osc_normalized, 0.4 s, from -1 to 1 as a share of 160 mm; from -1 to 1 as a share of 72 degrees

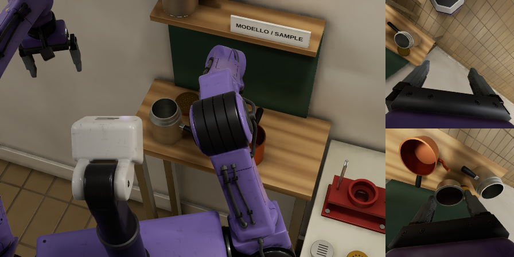R 528 -231 173, 30 3 -95, -12 99 -1, 70. L 569 144 327, 0 0 -100, 0 100 0, 94. Base. Camera -336 -101 1277, 58 -4 -81, -13 -99 -5

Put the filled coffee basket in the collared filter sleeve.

[0.170, 0.562, -0.008, 0.001, 0.001, 0.101, -0.43, 0.000, 0.000, 0.000, 0.000, 0.000, 0.000, -1.00, 0.000, 0.000, 0.000]
